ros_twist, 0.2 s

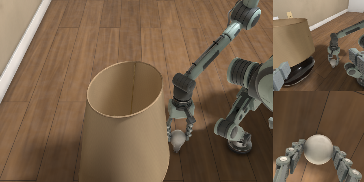R 366 -300 79, 0 0 -100, 77 -64 0, 58. L 480 53 493, -3 -95 -32, -99 -1 11, 116. Camera 1136 229 976, -57 -56 -60, -70 71 1

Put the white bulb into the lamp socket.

right_twist: {linear: {x: -0.021, y: -0.086, z: 0.171}, angular: {x: -0.01, y: 0.00, z: 0.22}}
right_gripper: {position: 0.054}
left_twist: {linear: {x: 0.000, y: 0.000, z: 0.000}, angular: {x: 0.00, y: 0.00, z: 0.00}}
left_gripper: {position: 0.116}
